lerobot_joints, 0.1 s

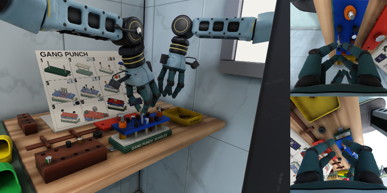R joints -6 37 -17 112 41 -84 -136, 367 -232 140, 6 19 -98, -95 31 0, 17, tips 19 -16 131, 19 17 131, -19 16 131, -19 -16 131. L joints 37 10 -84 88 -139 64 82, 327 -111 120, 3 -35 -94, 100 9 0, 8, tips 19 15 130, 19 -9 131, -19 -6 130, -19 6 130. Torso joints 908. Base. Camera -121 232 295, 77 -58 -25, -59 -80 3
{"right_j1.pos": -6.3, "right_j2.pos": 37.0, "right_j3.pos": -17.2, "right_j4.pos": 111.9, "right_j5.pos": 40.8, "right_j6.pos": -83.8, "right_j7.pos": -136.0, "right_grip.pos": 15, "right_thumb_x.pos": 18.9, "right_thumb_y.pos": -16.4, "right_thumb_z.pos": 130.6, "right_index_x.pos": 18.6, "right_index_y.pos": 16.7, "right_index_z.pos": 131.4, "right_middle_x.pos": -18.6, "right_middle_y.pos": 16.2, "right_middle_z.pos": 131.3, "right_ring_x.pos": -18.6, "right_ring_y.pos": -16.2, "right_ring_z.pos": 130.7, "left_j1.pos": 37.4, "left_j2.pos": 10.3, "left_j3.pos": -84.1, "left_j4.pos": 88.3, "left_j5.pos": -138.8, "left_j6.pos": 63.6, "left_j7.pos": 82.2, "left_grip.pos": 8, "left_thumb_x.pos": 18.8, "left_thumb_y.pos": 15.4, "left_thumb_z.pos": 130.4, "left_index_x.pos": 18.6, "left_index_y.pos": -9.2, "left_index_z.pos": 130.7, "left_middle_x.pos": -18.6, "left_middle_y.pos": -5.9, "left_middle_z.pos": 130.4, "left_ring_x.pos": -18.6, "left_ring_y.pos": 5.5, "left_ring_z.pos": 130.2, "t1.pos": 907.6, "forward.pos": 0.0, "left.pos": 0.0, "turn_left.pos": 0.0}

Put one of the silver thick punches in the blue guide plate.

{"right_j1.pos": -6.3, "right_j2.pos": 37.0, "right_j3.pos": -17.2, "right_j4.pos": 111.8, "right_j5.pos": 40.9, "right_j6.pos": -83.8, "right_j7.pos": -136.0, "right_grip.pos": 15, "right_thumb_x.pos": 18.9, "right_thumb_y.pos": -16.3, "right_thumb_z.pos": 130.6, "right_index_x.pos": 18.6, "right_index_y.pos": 16.7, "right_index_z.pos": 131.4, "right_middle_x.pos": -18.6, "right_middle_y.pos": 16.1, "right_middle_z.pos": 131.3, "right_ring_x.pos": -18.6, "right_ring_y.pos": -15.6, "right_ring_z.pos": 130.6, "left_j1.pos": 36.9, "left_j2.pos": 10.1, "left_j3.pos": -84.4, "left_j4.pos": 87.1, "left_j5.pos": -139.2, "left_j6.pos": 62.5, "left_j7.pos": 81.8, "left_grip.pos": 0, "left_thumb_x.pos": 18.8, "left_thumb_y.pos": 9.6, "left_thumb_z.pos": 128.8, "left_index_x.pos": 18.6, "left_index_y.pos": 1.3, "left_index_z.pos": 126.3, "left_middle_x.pos": -18.6, "left_middle_y.pos": 3.7, "left_middle_z.pos": 126.0, "left_ring_x.pos": -18.6, "left_ring_y.pos": -4.0, "left_ring_z.pos": 125.7, "t1.pos": 907.6, "forward.pos": 0.0, "left.pos": 0.0, "turn_left.pos": 0.0}
